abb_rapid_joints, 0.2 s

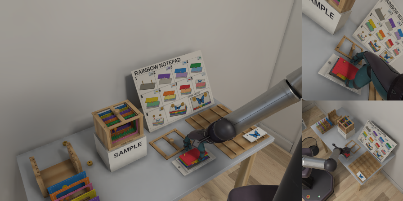R joints 16 71 46 113 33 -31 -82, 470 232 42, 0 0 -100, 78 63 0, 58, tips 15 10 124, 24 83 125, 6 84 125, -10 41 63, -22 40 57. Torso joints 735. Base. Camera -268 314 811, 81 10 -57, 12 -99 -1
MoveAbsJ [16.2,71.0,46.5,112.8,33.4,-31.1,-81.7], vmax, fine, tool0;
g_MoveTo 58.4;
Set_thumb [15.3,10.0,124.2];
Set_index [24.4,83.3,124.8];
Set_middle [6.0,83.6,125.1];
Set_ring [-9.6,40.8,62.7];
Set_little [-21.7,40.0,56.8];
Set_torso [735.2];
Set_base [0.0,0.0,0.0];

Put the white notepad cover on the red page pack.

MoveAbsJ [16.2,69.4,46.7,113.4,34.6,-30.6,-81.8], vmax, fine, tool0;
g_MoveTo 58.8;
Set_thumb [15.4,9.6,124.1];
Set_index [24.4,83.8,124.8];
Set_middle [5.9,83.0,125.1];
Set_ring [-9.6,40.1,65.2];
Set_little [-21.6,40.0,57.9];
